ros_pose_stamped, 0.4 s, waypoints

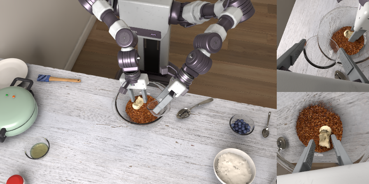R 565 88 833, 17 21 -96, -1 -98 -22, 46. L 634 184 943, 46 -54 -71, -86 -6 -51, 96. Camera 1274 301 1923, -56 -17 -81, -25 97 -3
right_pose: {position: {x: 0.5648, y: 0.0882, z: 0.8328}, orientation: {x: -0.990, y: 0.013, z: -0.086, w: 0.108}}
right_gripper: {position: 0.0457}
left_pose: {position: {x: 0.6344, y: 0.1837, z: 0.9433}, orientation: {x: 0.620, y: -0.686, z: 0.380, w: 0.012}}
left_gripper: {position: 0.0960}

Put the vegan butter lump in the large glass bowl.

right_pose: {position: {x: 0.5564, y: 0.0788, z: 0.8980}, orientation: {x: -0.990, y: 0.013, z: -0.086, w: 0.108}}
left_pose: {position: {x: 0.6358, y: 0.1910, z: 0.9453}, orientation: {x: 0.632, y: -0.671, z: 0.386, w: 0.024}}
left_gripper: {position: 0.0860}
